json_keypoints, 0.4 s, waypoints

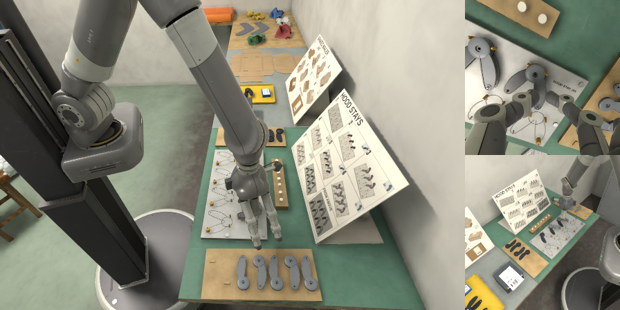R 440 -264 857, 0 -3 -100, 8 -100 3, 8, tips 0 -17 176, 30 124 157, 0 14 178, -30 124 157. Base. Camera 307 -674 1485, 16 71 -68, 96 -27 -6
{"arm": {"points": [439.9, -260.5, 976.9, 439.3, -250.3, 856.5, 441.5, -278.2, 857.4], "thumb": [0.0, -16.8, 176.0], "index": [30.3, 123.9, 157.4], "middle": [0.0, 14.4, 178.2], "ring": [-30.3, 124.2, 156.9]}, "base": [0.0, 0.0, 0.000]}

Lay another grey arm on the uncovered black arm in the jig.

{"arm": {"points": [421.0, -298.2, 1012.6, 417.7, -287.8, 892.3, 426.9, -314.4, 893.0], "thumb": [0.0, -16.6, 176.0], "index": [30.3, 124.2, 157.2], "middle": [0.0, 14.1, 178.1], "ring": [-30.3, 124.4, 157.0]}}
